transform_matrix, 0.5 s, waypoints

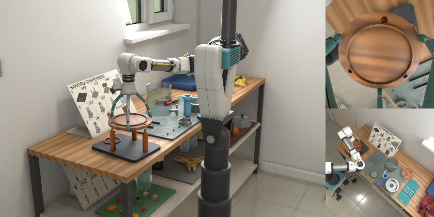R 485 -125 143, 0 0 -100, 46 -89 0, 175, tips 0 -108 192, 92 54 192, -93 54 193. Base. Camera -539 1436 846, 45 -83 -32, -88 -48 -1
matrix: 0.886 0.463 -0.002 0.485 0.463 -0.886 0.001 -0.125 -0.001 -0.002 -1.000 0.143; gripper: 0.175; thumb: 0.000 -0.108 0.192; index: 0.092 0.054 0.192; middle: -0.093 0.054 0.193
base: 0.000 0.000 0.000

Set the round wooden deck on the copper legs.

matrix: 0.886 0.463 0.000 0.485 0.463 -0.886 0.001 -0.125 0.001 -0.001 -1.000 0.113; thumb: -0.001 -0.089 0.198; index: 0.069 0.040 0.201; middle: -0.068 0.038 0.202
base: 0.000 -0.001 0.000
